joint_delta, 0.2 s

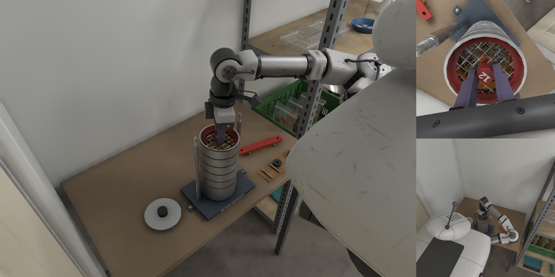R joints 71 104 -70 129 -66 93 3, 584 -4 244, 2 5 -100, -86 52 1, 24. Torso joints 677. Base. Camera 116 394 809, 58 -44 -68, -62 -79 -2

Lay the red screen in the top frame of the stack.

R501495490506490494502476 B500500500
